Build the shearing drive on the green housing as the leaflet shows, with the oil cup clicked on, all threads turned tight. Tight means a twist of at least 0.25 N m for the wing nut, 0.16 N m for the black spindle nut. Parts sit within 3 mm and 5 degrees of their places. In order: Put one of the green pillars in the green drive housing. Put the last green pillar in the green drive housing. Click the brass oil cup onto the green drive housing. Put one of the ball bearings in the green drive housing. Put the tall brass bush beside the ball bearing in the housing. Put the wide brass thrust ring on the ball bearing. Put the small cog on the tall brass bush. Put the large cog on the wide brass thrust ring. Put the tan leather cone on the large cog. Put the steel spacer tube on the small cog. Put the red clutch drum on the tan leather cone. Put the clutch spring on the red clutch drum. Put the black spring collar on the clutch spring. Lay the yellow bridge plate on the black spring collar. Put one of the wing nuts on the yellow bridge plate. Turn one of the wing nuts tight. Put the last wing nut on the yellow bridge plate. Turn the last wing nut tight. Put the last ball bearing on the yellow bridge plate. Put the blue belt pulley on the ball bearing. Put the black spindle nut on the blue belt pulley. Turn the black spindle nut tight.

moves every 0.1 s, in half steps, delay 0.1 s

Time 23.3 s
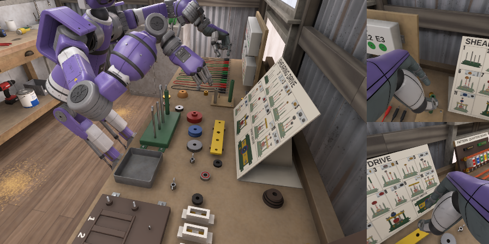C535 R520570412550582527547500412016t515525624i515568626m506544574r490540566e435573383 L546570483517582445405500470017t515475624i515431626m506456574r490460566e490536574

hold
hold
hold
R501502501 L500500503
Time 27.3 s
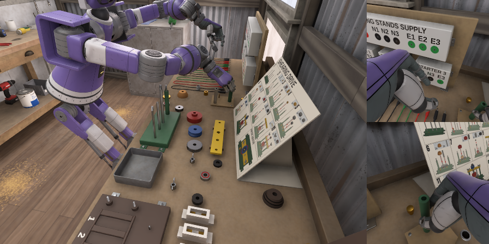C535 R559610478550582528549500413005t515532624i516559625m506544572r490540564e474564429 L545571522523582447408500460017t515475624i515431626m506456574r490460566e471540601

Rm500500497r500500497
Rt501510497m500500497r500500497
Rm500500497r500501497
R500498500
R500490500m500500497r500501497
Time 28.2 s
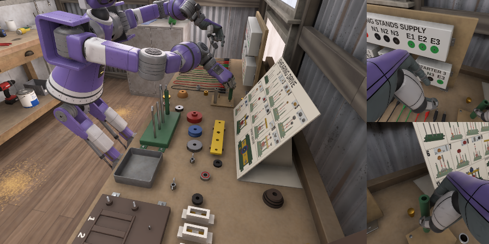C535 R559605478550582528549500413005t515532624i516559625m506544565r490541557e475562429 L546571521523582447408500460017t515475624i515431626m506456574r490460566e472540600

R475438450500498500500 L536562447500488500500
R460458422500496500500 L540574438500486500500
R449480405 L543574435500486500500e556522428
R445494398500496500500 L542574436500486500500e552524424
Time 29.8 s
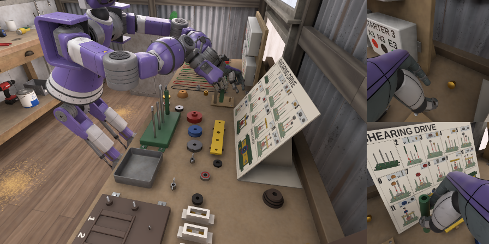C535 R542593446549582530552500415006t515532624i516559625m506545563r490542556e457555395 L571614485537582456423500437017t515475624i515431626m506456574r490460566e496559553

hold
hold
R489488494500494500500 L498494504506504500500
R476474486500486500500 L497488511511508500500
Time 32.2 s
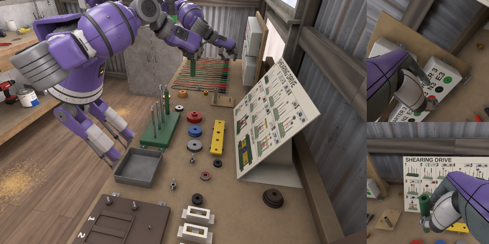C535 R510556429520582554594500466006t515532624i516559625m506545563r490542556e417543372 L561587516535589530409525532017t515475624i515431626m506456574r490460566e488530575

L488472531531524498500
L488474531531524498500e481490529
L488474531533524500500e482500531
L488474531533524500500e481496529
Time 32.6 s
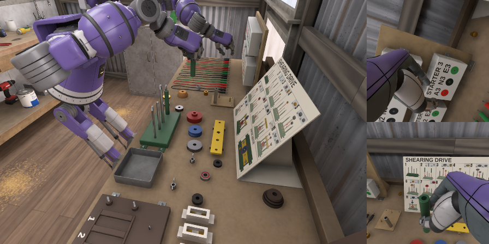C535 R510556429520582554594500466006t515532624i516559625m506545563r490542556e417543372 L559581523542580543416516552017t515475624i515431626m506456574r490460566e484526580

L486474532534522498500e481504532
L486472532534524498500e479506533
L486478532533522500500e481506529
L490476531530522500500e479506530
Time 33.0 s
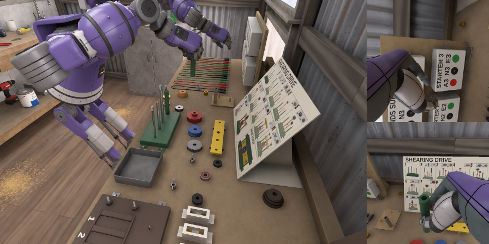C535 R510556429520582554594500466006t515532624i516559625m506545563r490542556e418544372 L556575530551568553427502568017t515475624i515431626m506456574r490460566e480526587

L491482525524518499500e484508524
L494488517516512499500
L497492508509506497500
L500498503503502500500
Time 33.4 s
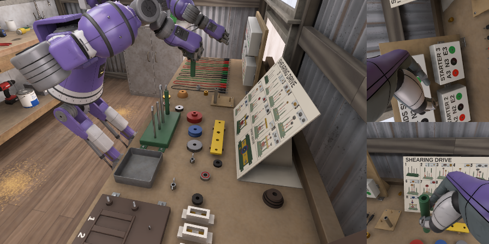C535 R510556429520582554594500466006t515532624i516559625m506545563r490542556e417543372 L555571536559558556436490576017t515475624i515431626m506456574r490460566e476528592

L500500500
hold
B500500499
B499502492
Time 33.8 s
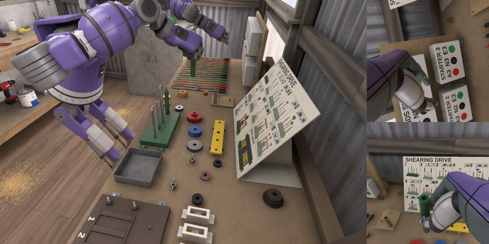C535 R510556429520582554594500466006t515532624i516559625m506545563r490542556e418543372 L555571536559557557437489577017t515475624i515431626m506456574r490460566e476527592

B499507478
B498512461
B498516446
Rt501509498i502489497r500501500 B498519436
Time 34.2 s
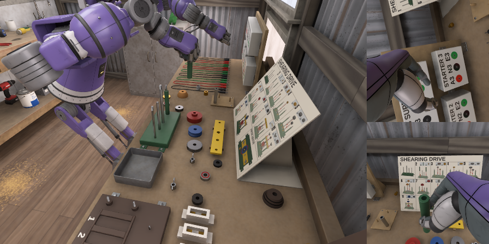C535 R506556424523582553592500460006t515532624i516559625m506545563r490542556e410543373 L556570528563557553442489580017t515475624i515431626m506456574r490460566e482527590

B498521430
B498521428
B498521429
B498519435
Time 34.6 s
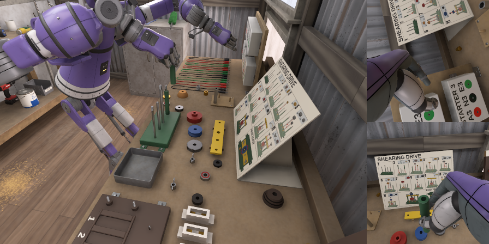C535 R490556412533582547582500443006t515531624i516559625m506545562r490543556e386543381 L560571504572557540458489590017t515475624i515431626m506456574r490460566e499527579

B498516446
B499512458
B499507475
hold
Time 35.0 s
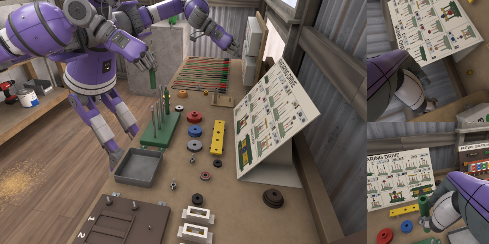C535 R476556404540582541572500431006t515531624i516559625m506545562r490543556e368543390 L560571484577557528473489596017t515475624i515431626m506456574r490460566e511527567

hold
hold
hold
hold
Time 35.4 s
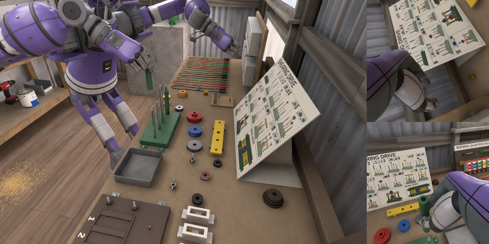C535 R474556403541582541571500429006t515531624i516559625m506545562r490543556e366543391 L559571482578557526475489596017t515475624i515431626m506456574r490460566e512527566

hold
hold
R500512497 L507514499500504500500
R502528496 L519530496500510500500
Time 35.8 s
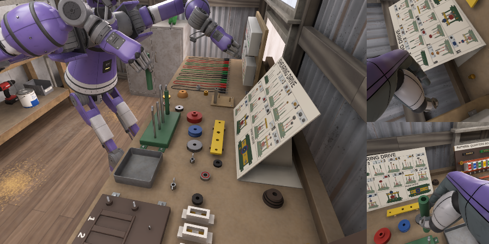C535 R474556403541582541571500429006t515531624i516559625m506545562r490543556e366543391 L559571482578557526475489596017t515475624i515431626m506456574r490460566e512527566

R502548496 L534556495500520500500
R503560494 L546574493500528500500
R502554496t502510497i501491496 L553588492500532500500
R500536497 L555590492499532499500e507536499
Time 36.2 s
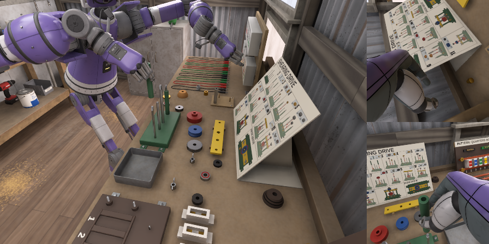C535 R474565402540582541571500429006t515531624i516559625m506545562r490543556e365546391 L566581480580557516488489599017t515475624i515431626m506456574r490460566e513533568

R500518500 L555592492499534499500
L554590491500534500500
R500500500 L553590492500532500500
L551584490499530499500
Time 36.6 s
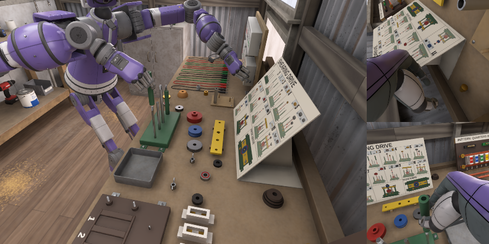C535 R475570402541582541571500429006t516531624i516559624m506545562r490543556e364548392 L577600478582557498511489599017t515475624i515431626m506456574r490460566e515541566

L540566493499524499500
L526542495500518500500
L511518498
L504506499
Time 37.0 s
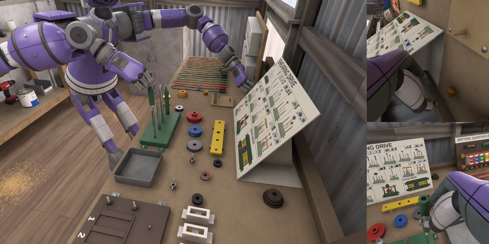C535 R475570402541582541571500429006t516531624i516559624m506545562r490543556e364548392 L586614476580557483528489596017t515475624i515431626m506456574r490460566e517545558

L500502500
hold
L503500500
L509508497
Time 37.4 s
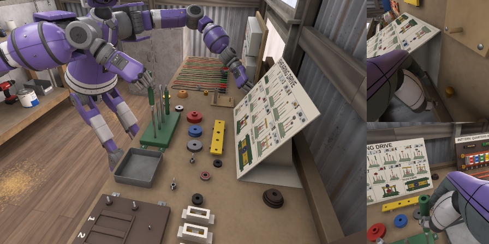C535 R475570402541582541571500429006t516531624i516559624m506545562r490543556e364548392 L586614476580557482529489595017t515475624i515431626m506456574r490460566e517545557

L517520495
L526532492500498500500
L527536491
L521532494
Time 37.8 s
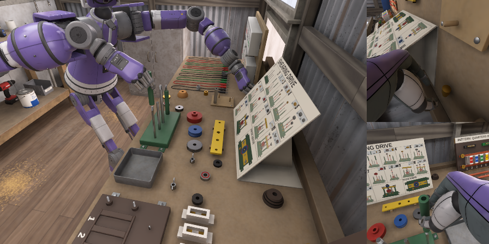C535 R474570402541582541571500429006t516531624i516559624m506545562r490543556e364548392 L589618475580557483528489595017t515475624i515431626m506456574r490460566e518548553

L511524498500498500500
L504520499
L501520501
L501518501
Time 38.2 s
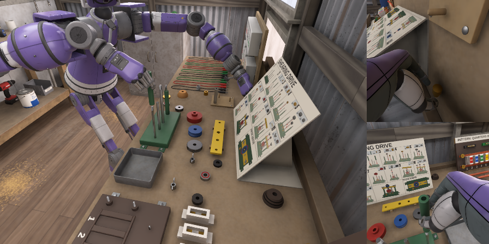C535 R475570402541582541571500429006t516531624i516559624m506545562r490543556e364548392 L592624474580557484527489596017t515475624i515431626m506456574r490460566e518553549

L500514500
L499508499
L500504500
hold
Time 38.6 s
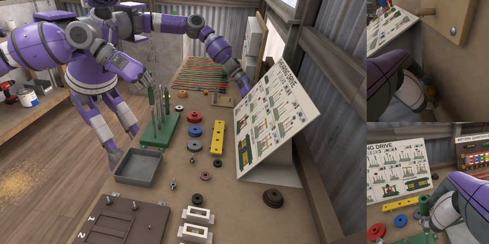C535 R475570402541582541571500429006t516531624i516559624m506545562r490543556e364548392 L592627474580557484527489596017t515475624i515431626m506456574r490460566e518556549

Lt500497500i500504500
Lt500492500i500509500
Lt500498500i500504500
Lt500493499i500507498m500500499r500500499
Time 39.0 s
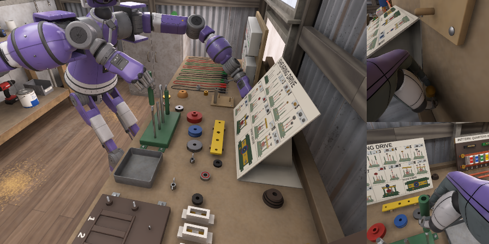C535 R475570402541582541571500429006t516531624i516559624m506545562r490543556e364548392 L593627474580557484527489596013t515473624i515434626m506456574r490460566e518556549

Lt500497500i501505500m500500501r499500500
Lt500499500i500503500
Lt500498499i500504499m500501500
Lt501493498i501508497m500500497r500500498
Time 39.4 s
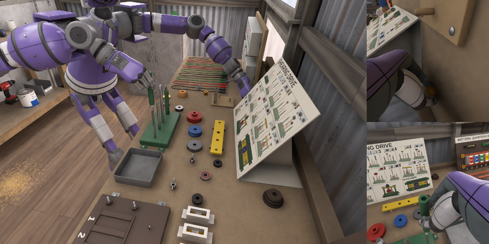C535 R474570402541582541571500429006t516531624i516559624m506545562r490543556e364548392 L593627474580557484527489596008t515470625i516438626m506456574r490460566e518556549

Lt501489496i502510496r501500497
Lt501489497m500500497
Rt500510498 Lt501488497i502510497m500500497r500500497
Li501510497m500500497r500500497
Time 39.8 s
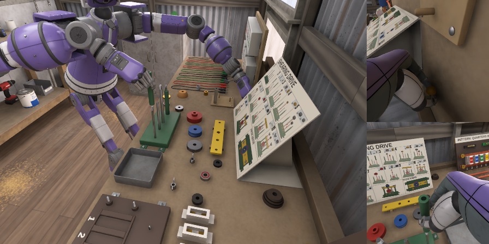C535 R475570402541582541571500429006t516531624i516559624m506545562r490543556e364548392 L593627474580557484527489596007t515470624i516440625m506456571r490460563e518556549

Lm500500497
Lm500500497r500499497
hold
Lm500500497r500499497
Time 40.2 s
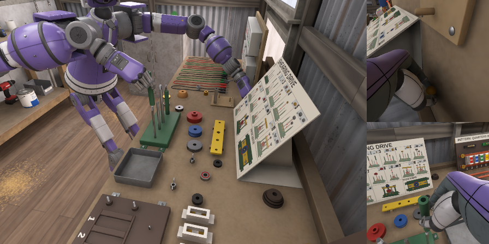C535 R475570402541582541571500429006t515531625i516559624m506545562r490543556e364548392 L593627474580557484527489596007t515469624i515439625m506456567r490459559e518556549

hold
Lm500500497r500499498
hold
L500498500
L499490499m500499499r500499499
L496480501
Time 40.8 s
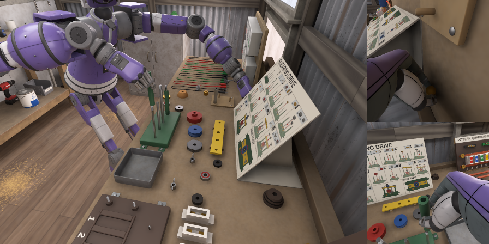C535 R475570402541582541571500429006t515531625i516559624m506545562r490543556e364548392 L593627474580557484527489596007t515469624i515439625m507456564r490458556e518556549

L486464505
L473450509499500501500
L466440510497498503500
L468434513496494504500
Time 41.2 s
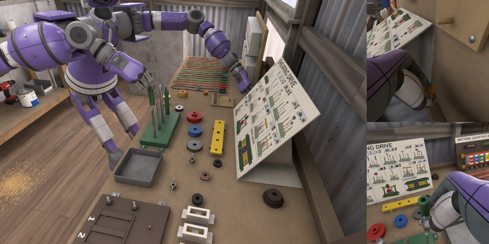C535 R475570402541582541571500429006t515531625i516559624m506545562r490543556e364548392 L589618475580557483527490596007t515469624i515439625m507455563r490457556e518550554

L477428516490488512500
L482422519484480518500
L488420522481476521500
L489426521481476521500
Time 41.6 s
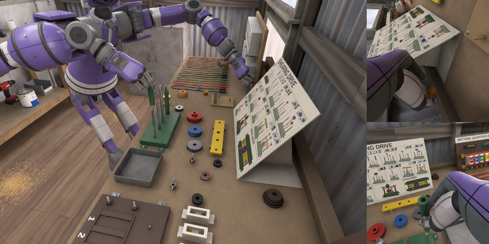C535 R475570402541582541571500429006t515531625i516559624m506545562r490543556e364548392 L584603479576563487517500599007t515469624i515439625m507455563r490457556e516540563

L492442515485482516500e488472525
L495462510491488511500e491486520
L498480504e495494510
L501494501499498501500
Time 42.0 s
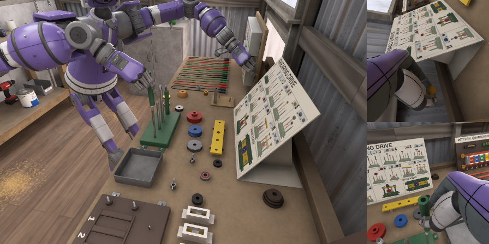C535 R474570402541582541571500429006t515531625i516559624m506545562r490543556e364548392 L582592482571570489505511599007t515469624i515439625m507455563r490457556e513533568

hold
hold
R501504499501500501500
R503508500503500503500
R503512500504500504500
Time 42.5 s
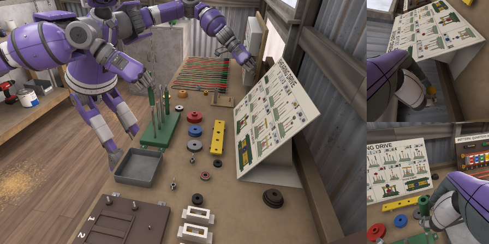C535 R475570402540582541571500429006t515531625i516559624m506545562r490543556e364548392 L582592482571570489504511599007t515469624i515439625m507455563r490457556e513533569

R503510500
R501510499501500501500
R500508500
hold
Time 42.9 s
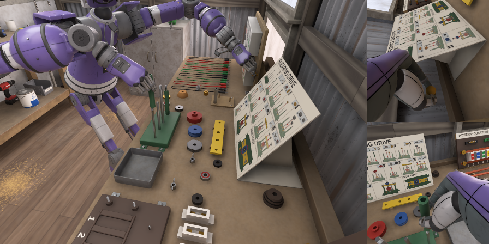C535 R475572402539582542571503429006t515531625i516559624m506545562r490543556e365548391 L582592482571570489504511599007t515469624i515439625m507455563r490457556e513533569

hold
R500506500
Rt501511497i501491498
hold
R500502500
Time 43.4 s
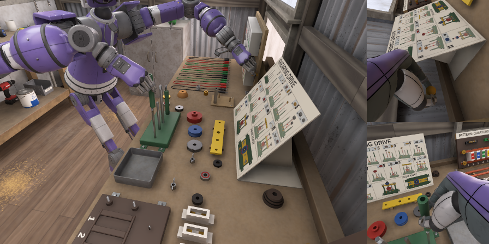C535 R475572402539582543571503429006t516531625i516559624m506545562r490543556e365548391 L582592482571570489504511599007t515469624i515439625m507455563r490457556e513533569

R500498500
R500496500
R500494500
hold
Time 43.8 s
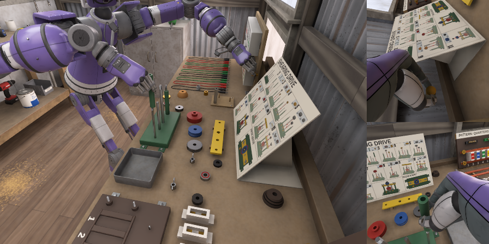C535 R475572402538582543571503429006t515532624i516559625m506545562r490543556e365548391 L582592482571570489504511599007t515469624i515439625m507455563r490457556e513533569

hold
hold
R499502501499500499500
R497504503497500497500
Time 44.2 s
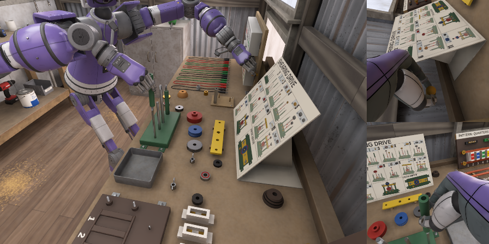C535 R475571402538582543571503429006t515532624i516560625m506545562r490543556e365548391 L582592482571570489504511599007t515469624i515439625m507455563r490457556e513533569

R497506503497500497500
R499508501
R500508500
R500506500
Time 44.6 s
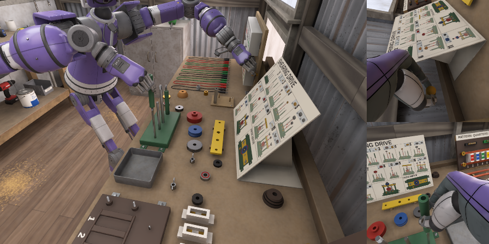C535 R475572402540582541571501429006t515532624i516560625m506545562r490543556e364549391 L582592482571570489504511599007t515469624i515439625m507455563r490457556e513533569

hold
hold
hold
R500516500
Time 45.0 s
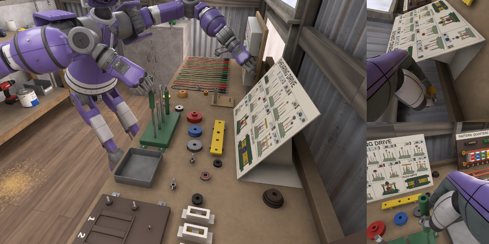C535 R475573402540582541571501429006t515532624i516560625m506545562r490543556e364549391 L582592482571570489504511599007t515469624i515439625m507455563r490457556e513533569

R500534500
R500558500
R500576500
R500586500
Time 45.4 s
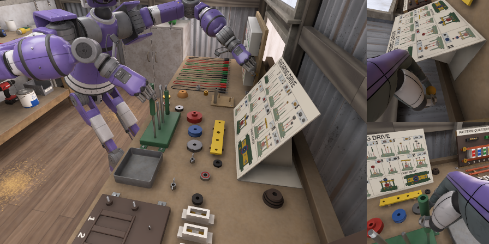C535 R475582402540582541571501429006t515532624i516560625m506545562r490543556e363551392 L582592482571570489504511599007t515469624i515439625m507455563r490457556e513533569

R500586500e499518501
R500584500e501518501 L500500500
R501578501e503518500
R501558501
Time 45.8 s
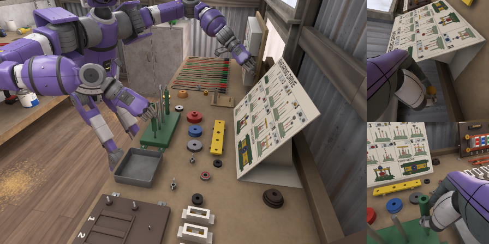C535 R475600402540582541571501430006t515532624i516559625m506545562r490543556e363555392 L582592482571570489504511599007t515469624i515439625m507455563r490457556e513533569

R500536500
R500516500
hold
Rt501509497i502489496
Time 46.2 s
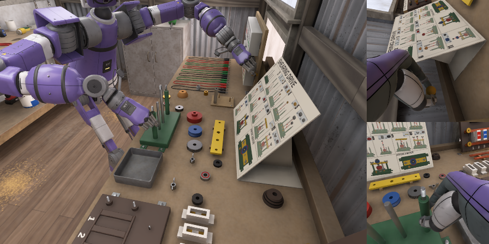C535 R475607402540582541571501429006t515531624i516559625m506545562r490543556e363558392 L582592482571570489504511599007t515469624i515439625m507455563r490457556e513534569

hold
Rt500507498i501492497 L499500499
Rt500503499i500498499 L492498491498496504500
Rt500501500i500501500 L484494482494492508500
Rt500499500i500502500 L468488469487486515500e506530503
Rt500498500i500502500 L460482460482480519500
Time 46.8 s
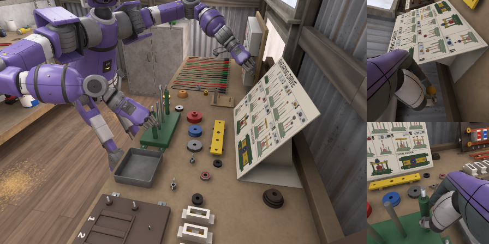C535 R475607402540582541571501429007t515530624i516560625m506545562r490543556e363558392 L580592479568572490500514599007t515469624i515439625m507455563r490457556e513535569

Rt500498500i499502500 L453480453481476523500
R499498499t500496500i499505500m500500502r500499501 L451480450481476523500
R492494491t500497500r500499505 L449480449481476523500
R485490484t500498500m500499507r500497507 L451480450481476523500
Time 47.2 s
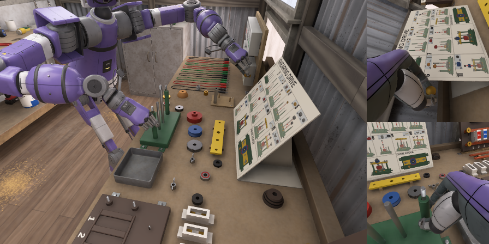C535 R475606402540582541571501430012t515527624i515564625m507545563r490543556e363557392 L570588470557581490480526595007t515469624i515439625m507455563r490457556e514539568

R477480475m500497506r500498507 L452482452481476523500
R471466472t500498500i500503500m500499507r500499505 L452482452481476523500e508496465
R474446475t500492500i500508500m500500505r500500503 L452482452481476523500e508490462
R479428484499502499500i500508500r500500502 L452480452481476523500
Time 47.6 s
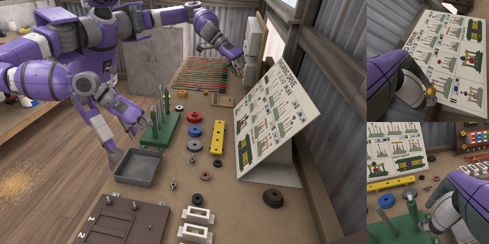C535 R470601397540582541571501429015t515526624i515568625m507543571r490540565e358555393 L559584459545588487459533585007t515469624i515439625m507455563r490457556e516540561

R489414497m500500502 L451482453481476523500
R497408508500504500500m500500502 L452482452481476523500
R501406513 L452484452481476526500
R501414513500502500500 L452484452481476526500
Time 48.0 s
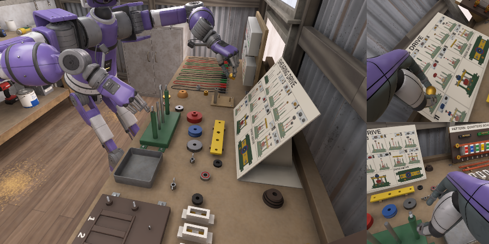C535 R468583397541582540569500428025t515519624i515575625m507543574r490540566e355551394 L548581449532593481439535571007t515469624i515439625m507455563r490457556e517539553

R501434510500502500500 L451482453481476523500e500492448
R501458507 L451482453481476523500e499490449
R500480503 L451482453481476523500
R500494500 L451484453481476523500
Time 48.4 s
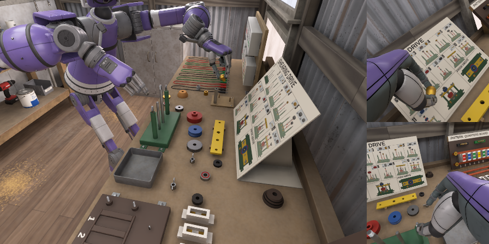C535 R468571399542582539568501427026t515519624i515575625m507543575r490540566e356548394 L538577439519594473422532555007t515469624i515439625m507455563r490457556e518538543

L449482452481474523500
L453484453481476523500
L453484453481476523500e489496444
L451484453481476523500e488496446
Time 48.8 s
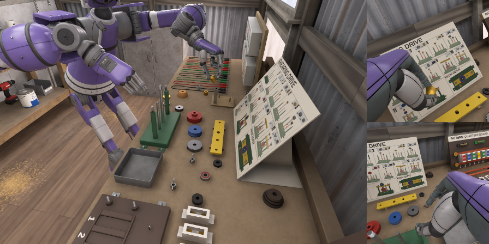C535 R468570399542582540568500427026t515519624i515575625m507543575r490540566e357548394 L527574429509592462410523536007t515469624i515439625m507455563r490457556e517539532

L449484454481476523500e485498443
L449488454481476523500e483502444
L452482455481476523500
L453486456482478522500
